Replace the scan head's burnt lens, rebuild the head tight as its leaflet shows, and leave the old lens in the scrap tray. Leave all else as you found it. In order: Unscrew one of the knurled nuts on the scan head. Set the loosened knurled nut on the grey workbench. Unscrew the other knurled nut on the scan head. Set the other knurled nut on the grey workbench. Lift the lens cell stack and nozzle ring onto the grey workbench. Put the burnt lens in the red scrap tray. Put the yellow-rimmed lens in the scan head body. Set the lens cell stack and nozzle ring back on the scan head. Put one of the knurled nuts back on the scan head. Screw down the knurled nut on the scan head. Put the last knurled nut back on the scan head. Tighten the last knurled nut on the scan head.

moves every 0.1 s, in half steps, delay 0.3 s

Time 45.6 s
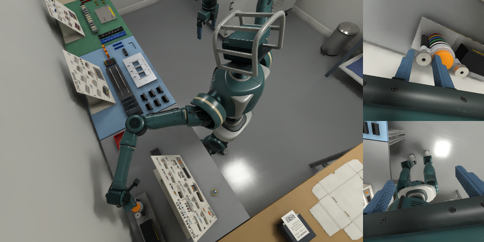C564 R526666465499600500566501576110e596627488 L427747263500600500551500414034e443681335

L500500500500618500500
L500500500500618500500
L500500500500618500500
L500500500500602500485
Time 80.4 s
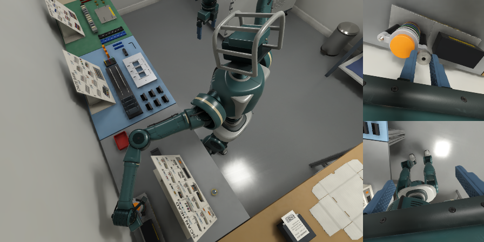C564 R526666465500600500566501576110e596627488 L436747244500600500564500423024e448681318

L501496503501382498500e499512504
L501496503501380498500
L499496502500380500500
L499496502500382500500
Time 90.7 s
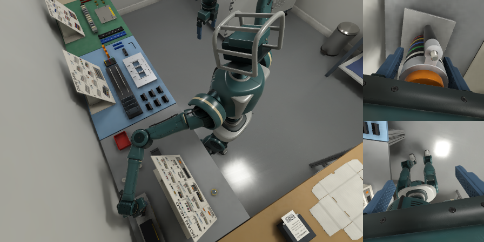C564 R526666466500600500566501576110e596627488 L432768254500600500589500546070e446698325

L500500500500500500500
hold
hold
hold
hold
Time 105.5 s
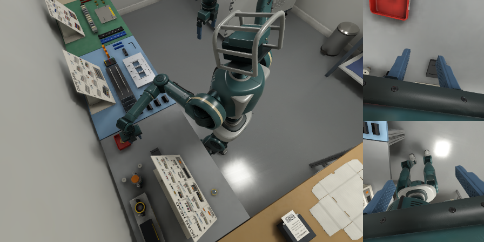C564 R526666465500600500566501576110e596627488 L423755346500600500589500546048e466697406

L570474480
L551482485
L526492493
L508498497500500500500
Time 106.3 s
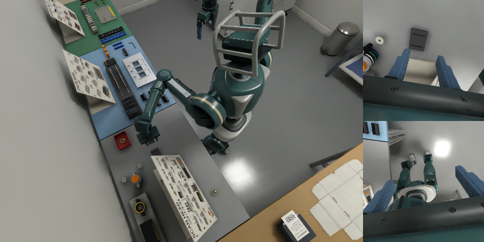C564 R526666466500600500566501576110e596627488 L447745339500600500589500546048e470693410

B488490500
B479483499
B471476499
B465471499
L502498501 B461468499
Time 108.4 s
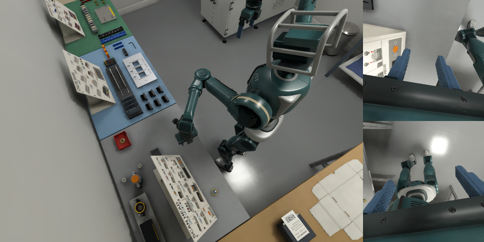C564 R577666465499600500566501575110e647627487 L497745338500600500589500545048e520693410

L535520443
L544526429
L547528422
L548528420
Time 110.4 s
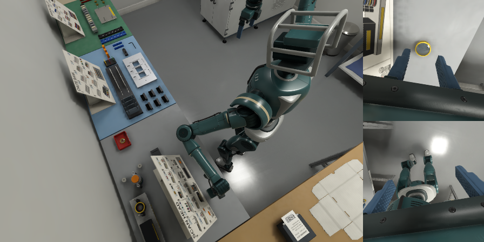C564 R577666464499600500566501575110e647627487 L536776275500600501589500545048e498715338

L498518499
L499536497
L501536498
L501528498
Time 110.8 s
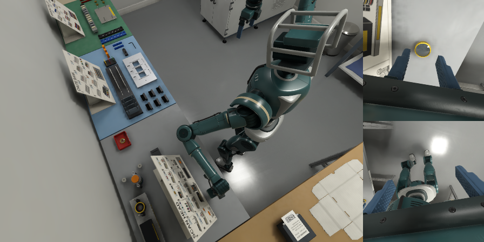C564 R577666465500600500566501575110e647627487 L536777274500600500589500545048e498715339

L501516498
L500506500
hold
L500500500500500500481
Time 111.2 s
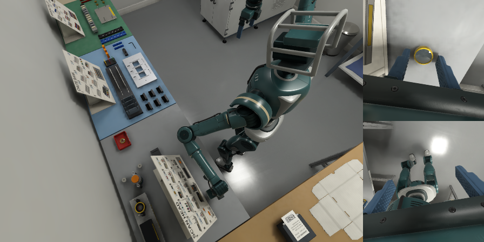C564 R577666464500600500566501575110e647627487 L536784274500600500589500545048e499716338

hold
hold
hold
hold
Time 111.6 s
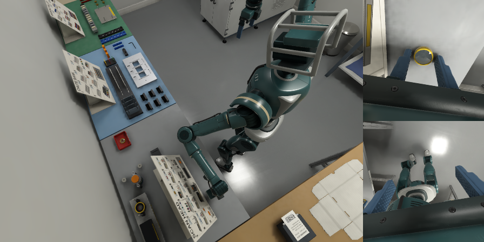C564 R577666465500600500566501575110e647627487 L536785274500600500589500545039e499716338

hold
L499476504e499500508
L493452508
L475440527
L455436545
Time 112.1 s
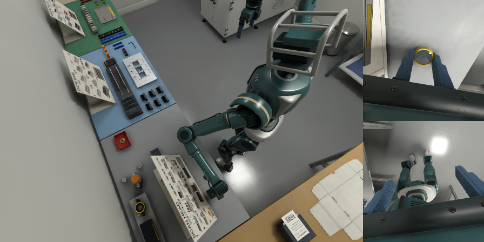C564 R577666464500600500566501575110e647627487 L536784274500600500589500545033e499716338

L444434558
L440436561
L439438560e499472581
L438438562e505472583
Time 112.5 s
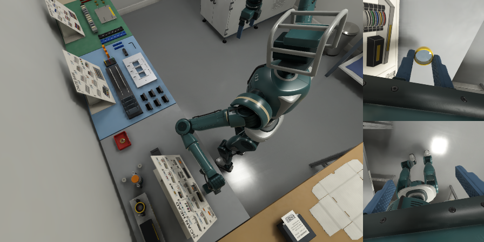C564 R577666464500600500566501575110e647627487 L529770281500600500589500545033e496713346

L440438563e509470578
L439438560
L439438560
L440438563e517446567
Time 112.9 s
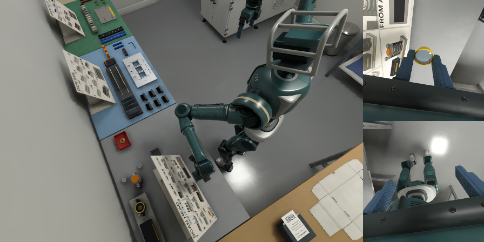C564 R577666464500600500566501575110e647627487 L516756294500600499589500545033e496706365

L440438561e519430563
L439438558
L439438560
Re499500502 L440438561e529440547
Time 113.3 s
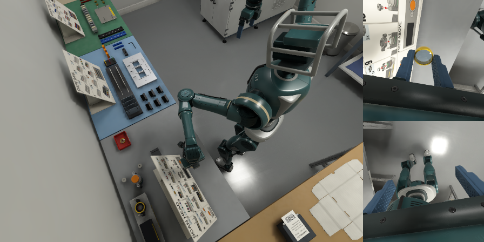C564 R577666464500600500566501575110e647627487 L503742308500600500589500545033e499697381

L441440559502500501500e527440540
L445442554e523456528
L456454543
L469468531e514472514
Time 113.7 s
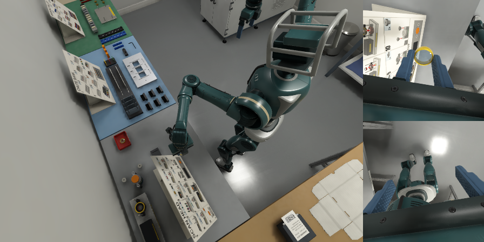C564 R577666465500600500566501575110e647627487 L490728321500600499589500545033e505685393

L483484517e508480507
Le502492501
hold
hold
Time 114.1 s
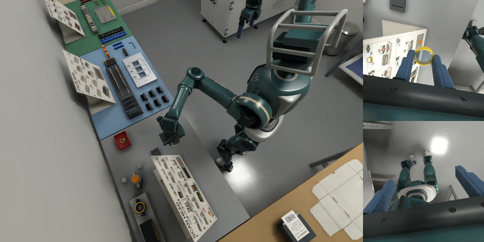C564 R577666465500600500566501575110e647627487 L481719329500600500589500545033e509677398

B501501500
B505504500
B512510500
B520517500
B527524500
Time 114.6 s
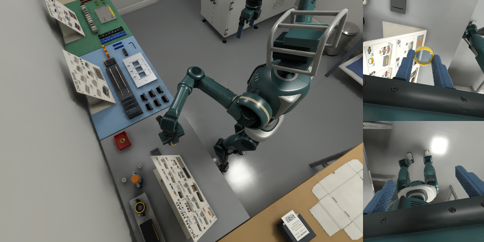C564 R577666465499600500566501575110e647627487 L481719329500600500589500545033e509676398

B533529500
B536532501
B538533501
B537532500
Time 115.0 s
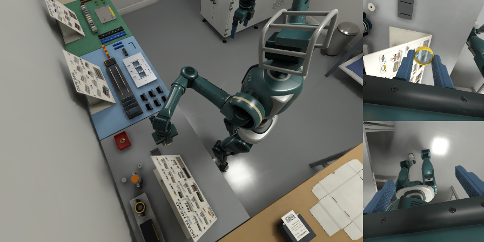C564 R567666465499600500566501575110e637627487 L470719329500600500589500545033e499676398

B534530500
B530526500
B524521500
B516514500
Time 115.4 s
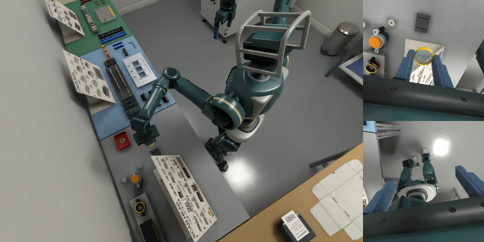C564 R545666464500600500566501575110e615627487 L449719329500600500589500546033e477676398

B508507500
hold
hold
hold
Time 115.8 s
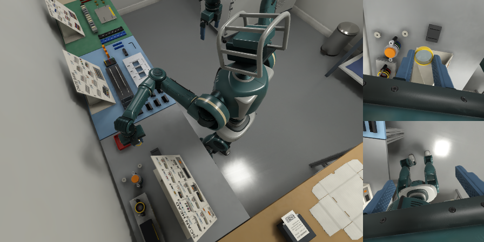C564 R530666464500600500566500575110e600627487 L434720329500600500589500546033e462676398

hold
L500502496
L499502476
L500506451
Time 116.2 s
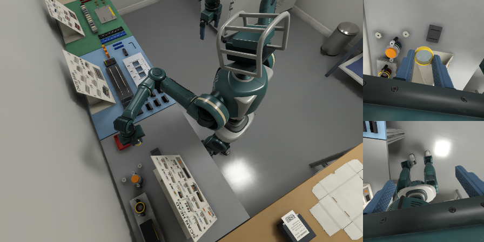C564 R530666464499600500566501575110e600627487 L434719329500600500589500546033e462676398

L498510422
L499512403
L498514394
L498514392
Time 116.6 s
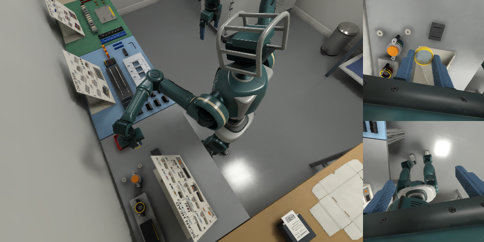C564 R530666464499600500566501575110e600627487 L434720324500600500589500545033e459676394

L498514392
L498512392
L498512392
L498514392
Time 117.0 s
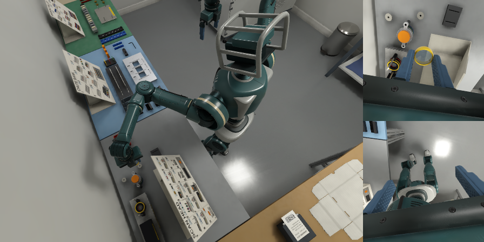C564 R530666464499600500566501575110e600627487 L433723301500600500589499545033e449675374

L498518394
L497524396
L498542405
L497562419
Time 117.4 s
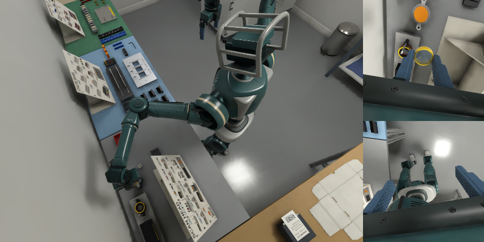C564 R530666464499600500566501575110e600627487 L433726278501600500589499545033e445675351

L497584445497498501500
L498598471
L499602491
L501598498
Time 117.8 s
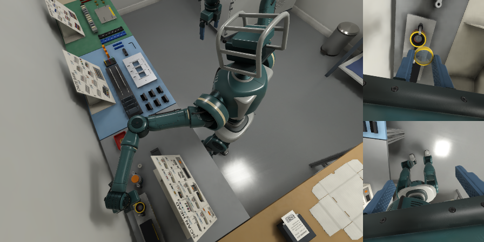C564 R530666464499600500566501575110e600627487 L433735257500600501589499545033e447679331

L500578500
L500554500
L499528502
hold
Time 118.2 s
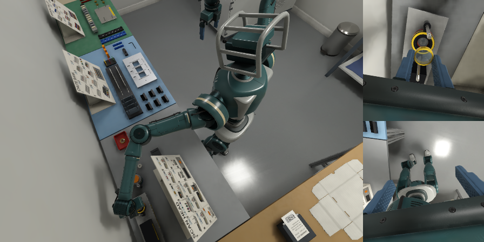C564 R530666464499600500566501575110e600627487 L432757253500600500589500546033e448686325

hold
hold
L498510499
L496520500
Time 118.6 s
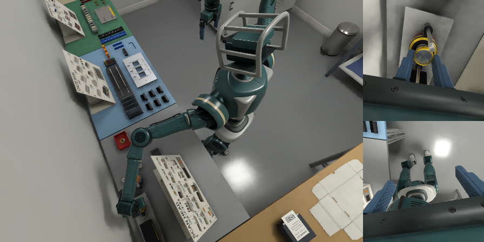C564 R530666464499600500566501575110e600627487 L432765253500600500589500546033e448689324

L498522499
L500518500
L500510500
hold
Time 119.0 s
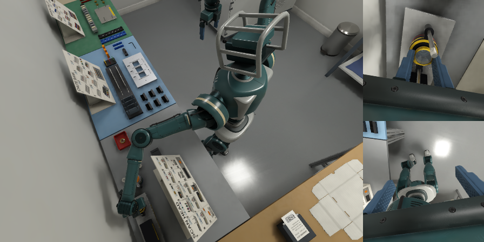C564 R530666464500600500566501575110e600627487 L432767253500600500589500546033e449689323

hold
L500504500500500500515
hold
hold
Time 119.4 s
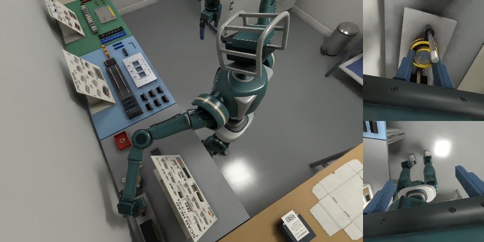C564 R530666464499600500566501575110e600627487 L432769253500600500589500546033e449690323

hold
hold
hold
L499476504
L495456513
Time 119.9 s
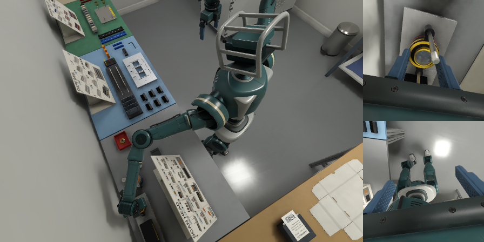C564 R530666464500600500566501575110e600627487 L432769253500600500589500546048e449690323

L488462547e483490551
L481478578501500498522e480488580
L474486597e481486589
L473490599
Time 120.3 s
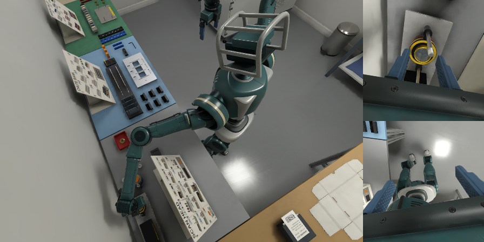C564 R530666464500600500566501575110e600627487 L431763256500600499589501546048e448688325

L476492596
L478492592
L482496575
L487498551
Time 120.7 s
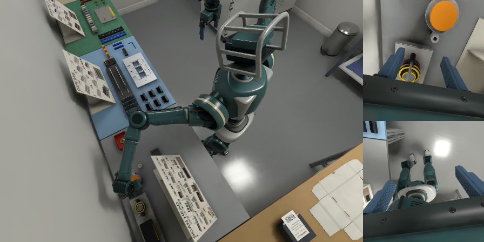C564 R530666464500600500566501575110e600627487 L426760276500600499589500546070e444685344

L493500525
L497500507
hold
hold
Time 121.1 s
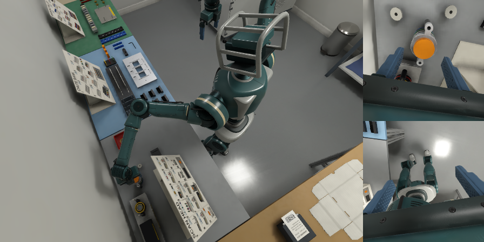C564 R530666464500600500566501575110e600627487 L422759291500600499589500546070e445683358

hold
hold
hold
L503500499
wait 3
L498524499
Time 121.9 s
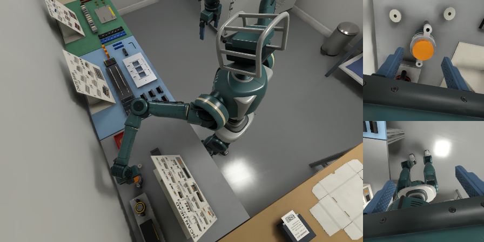C564 R530666464500600500566501575110e600627487 L422759291501600500589500546070e445683359

L499548497
L499564497
L500572500
L500572500
L501566498
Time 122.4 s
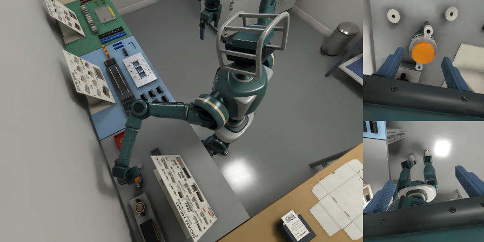C564 R530666464499600500566501575110e600627487 L422764290501600500589499546070e445685358

L500552500
L500536500
L500518500
hold
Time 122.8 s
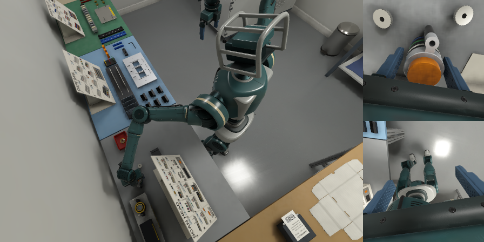C564 R530666464499600500566501575110e600627487 L422780290501600500589499546070e445694355

hold
L500500500500500500474
hold
hold
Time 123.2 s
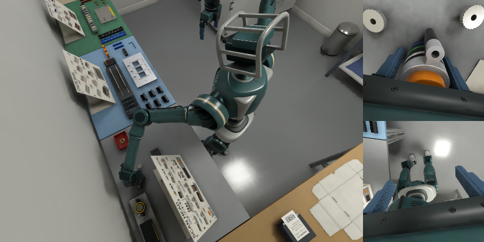C564 R530666464499600500566501575110e600627487 L422785290500600500589500546070e445697354

hold
hold
hold
L500478500
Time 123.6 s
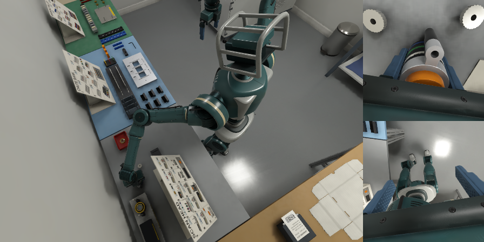C564 R530666464500600500566501575110e600627487 L422785290500600500589500546056e445697354

L500452500500500500500
L500426500
L502406501
L500398500
L502400494
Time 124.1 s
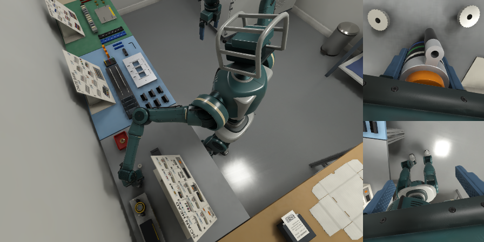C564 R529666464500600500566500575110e600627487 L422780290500600500589500546056e445694355

L505404481
L510410463
L515430439
L519450422
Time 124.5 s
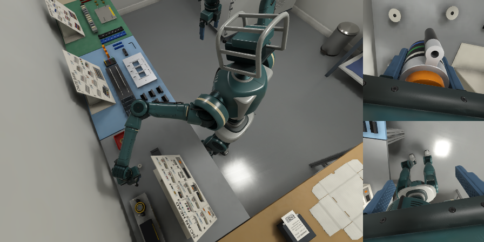C564 R529666464500600500566501575110e600627487 L422759290500600500589500546056e445683358

L521462412
L522466408
L523480412
L521498422499500502500
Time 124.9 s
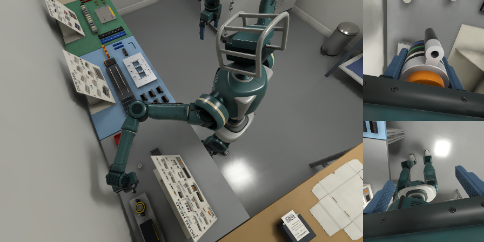C564 R530666464500600500566501575110e600627487 L425744278501600500589499546056e445676349

L512518451
L504530478
L500522496
hold
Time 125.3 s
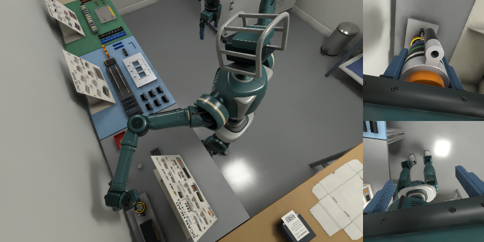C564 R530666464499600500566501575110e600627487 L430740259501600500589499546056e447676331

hold
hold
hold
hold
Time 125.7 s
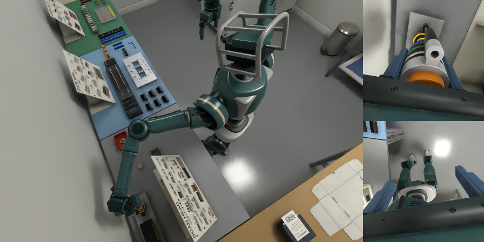C564 R529666464500600500566501575110e600627487 L431745256500600500589500546056e447678328

hold
L499496502
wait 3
L503498499
L504500495
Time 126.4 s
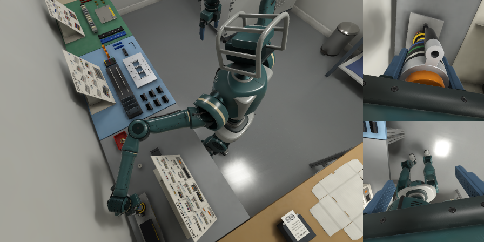C564 R529666464500600500566501575110e600627487 L431745256500600500589500546056e447678328

L505504493
L505504493
L505504491
L504504491
L502504494
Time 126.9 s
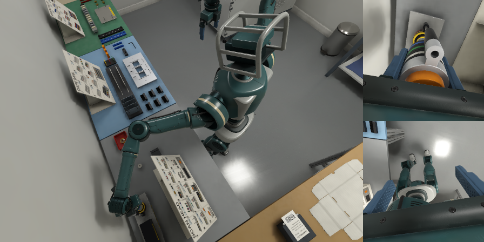C564 R530666464500600500566501575110e600627487 L431746255500600500589500546056e448679328

L501506498
L502508501
L502508501
L503504499
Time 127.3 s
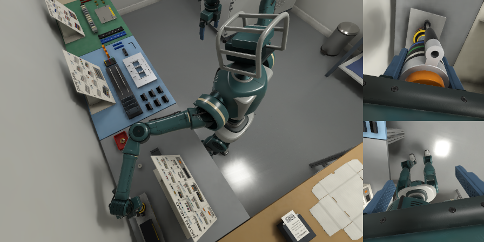C564 R530666464500600500566501575110e600627487 L432748253500600500589500546056e448679326

L501500498
L500498500
hold
hold
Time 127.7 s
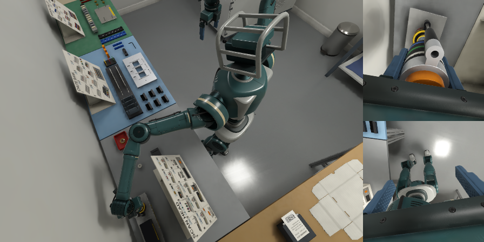C564 R529666464500600500566501575110e600627487 L432750253500600500589500546056e448680325

L500508500
L500524500
L502534501
L502536501
L500538500
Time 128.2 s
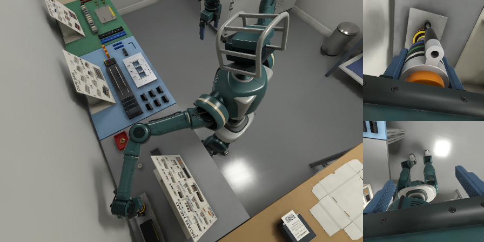C564 R530666464500600500566501575110e600627487 L432751253500600500589500546056e448680325

L500538500
L500534500
L502528501
L502524501
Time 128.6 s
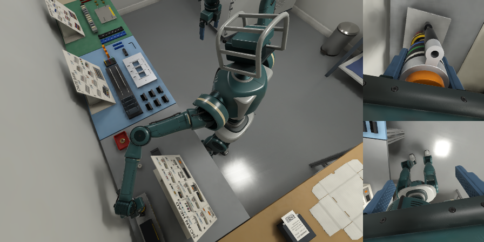C564 R530666464500600500566501575110e600627487 L432760253500600500589500546056e449683323

L502520501
L500510500
hold
hold
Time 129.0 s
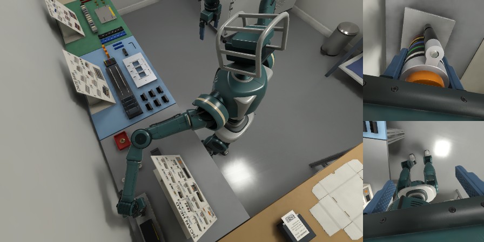C564 R529666464500600500566501575110e600627487 L432767253500600500589500546056e449686322

L500502500500500500514
hold
L502500501
hold
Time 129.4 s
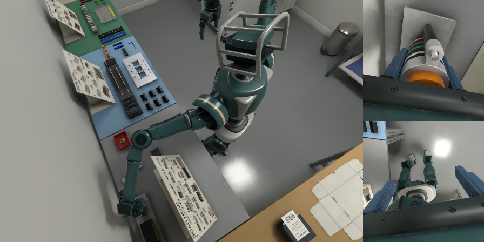C564 R530666464500600500566501575110e600627487 L432768253500600500589500546057e449687321

hold
hold
L498474499
L498448499
L499422502
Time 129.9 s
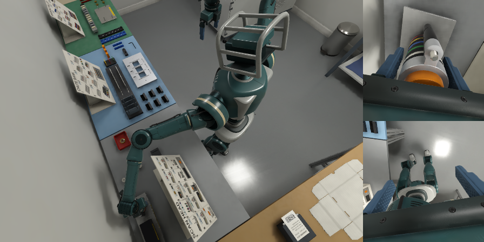C564 R530666464500600500566501575110e600627487 L432768253500600500589500546070e449687322

L499408502e494474521
L497414507500490500500
L491436518500480500500
L481478540502472501500
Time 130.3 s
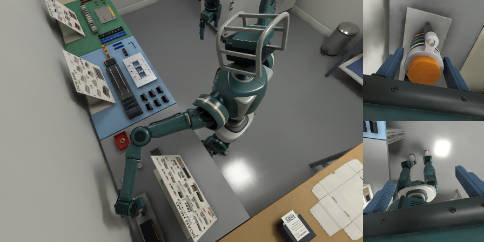C564 R530666464500600500566501575110e600627487 L432758253500600500589500546070e448683324

L473516560502466501470
L468534571501462498500
L468536573501462498500
L472534573500464500500
